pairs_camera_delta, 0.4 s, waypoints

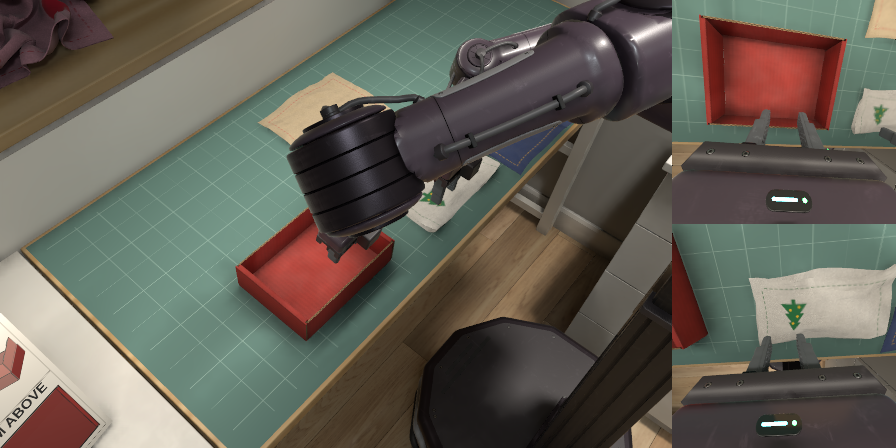R 203 -63 1207, -6 59 81, 65 -59 48, 35. L 14 36 1064, -12 43 89, 66 -64 40, 39. Base. Camera 979, 3 -61 -79

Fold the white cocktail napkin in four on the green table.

R: position x=-3 y=+2 z=+0 rotation rx=+0.0 ry=+0.7 rz=+0.7 | L: position x=-3 y=+2 z=+0 rotation rx=-0.5 ry=+0.6 rz=+1.0 | base forward=+0 left=+0 turn_left=+0.0
